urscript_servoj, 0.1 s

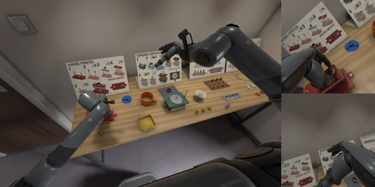R joints 10 78 13 123 -116 57 -94, 552 -224 417, 47 60 -64, 84 -53 12, 96, tips 17 -13 122, 29 106 123, 6 107 125, -18 107 121. L joints 20 29 -39 114 8 -83 51, 554 102 123, 1 -1 -100, -100 1 -1, 11, tips 17 -27 124, 25 -66 125, 6 -44 74, -13 -40 66. Torso joints 702. Base. Head -14 47. Camera 128 -20 657, 66 -17 -73, -25 -97 0
servoj([0.1755, 1.3661, 0.2202, 2.1543, -2.0194, 0.9995, -1.6356]) # right
rq_move(0) # right
set_thumb([0.017, -0.013, 0.122]) # right
set_index([0.029, 0.106, 0.123]) # right
set_middle([0.006, 0.107, 0.125]) # right
set_ring([-0.018, 0.107, 0.121]) # right
servoj([0.3554, 0.5124, -0.6818, 1.9953, 0.1458, -1.4526, 0.8873]) # left
rq_move(226) # left
set_thumb([0.017, -0.027, 0.124]) # left
set_index([0.025, -0.066, 0.125]) # left
set_middle([0.006, -0.044, 0.074]) # left
set_ring([-0.013, -0.040, 0.066]) # left
set_torso([0.702])
set_base([0.000, 0.000, 0.0000])
set_head([-0.2477, 0.8192])

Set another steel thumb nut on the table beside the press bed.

servoj([0.1744, 1.3663, 0.2222, 2.1557, -2.0192, 1.0003, -1.6349]) # right
servoj([0.3567, 0.5024, -0.6832, 1.9932, 0.1287, -1.4702, 0.9081]) # left
rq_move(255) # left
set_thumb([0.018, -0.039, 0.120]) # left
set_index([0.024, -0.052, 0.120]) # left
set_middle([0.006, -0.044, 0.071]) # left
set_ring([-0.013, -0.040, 0.063]) # left
set_base([0.000, 0.000, -0.0006])
set_head([-0.2455, 0.8187])
